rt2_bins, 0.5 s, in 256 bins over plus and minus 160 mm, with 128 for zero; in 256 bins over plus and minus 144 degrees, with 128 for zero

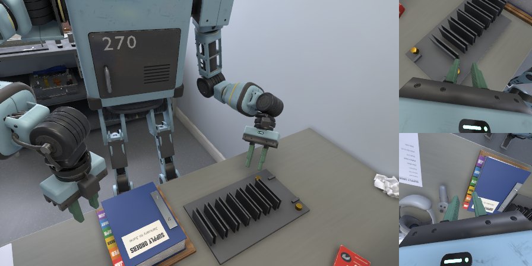R 459 -210 905, 0 -1 -100, -61 79 -1, 30. L 392 290 812, 51 -46 -73, -78 -61 -16, 28. Base. Camera 852 -145 1385, -71 35 -61, 39 92 7

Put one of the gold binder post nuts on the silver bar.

0 128 128 128 128 128 128 185 118 157 119 122 132 139 190 128 128 128
